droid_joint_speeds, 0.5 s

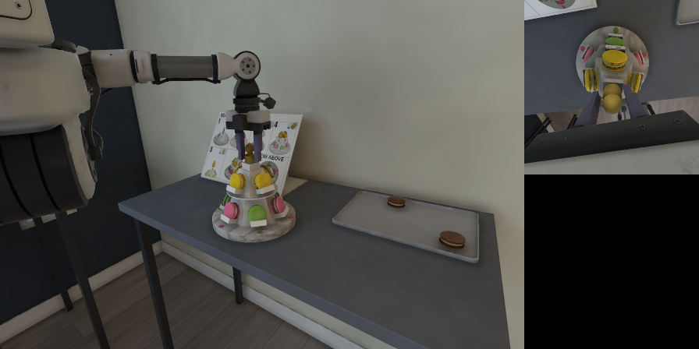R joints -53 106 87 105 74 89 -43, 723 -5 1043, 0 1 -100, -16 -99 -1, 42. Torso joints 683. Base. Camera 104 -311 1225, 87 38 -32, 39 -92 -5

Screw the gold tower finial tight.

[0.00, 0.10, 0.07, 0.01, -0.07, -0.09, -1.97, 0.62, -0.002, 0.000, 0.000, 0.000]
